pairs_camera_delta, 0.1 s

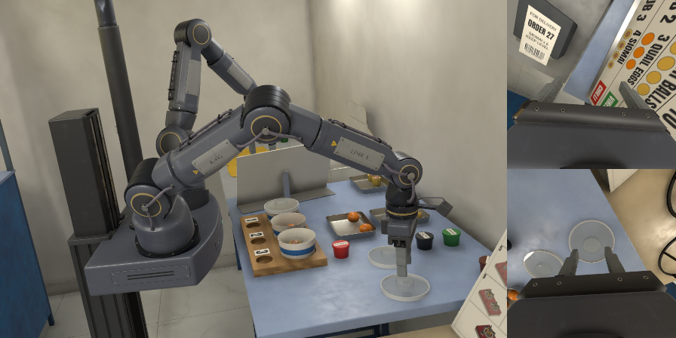R 337 214 1104, 11 95 29, -42 31 -86, 49. L 35 -36 1759, 12 95 29, 57 17 -80, 110. Base. Camera 1472, -11 -95 -29

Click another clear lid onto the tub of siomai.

R: position x=+1 y=+6 z=+1 | L: position x=+0 y=+1 z=+0 | base forward=+0 left=+0 turn_left=+0.0
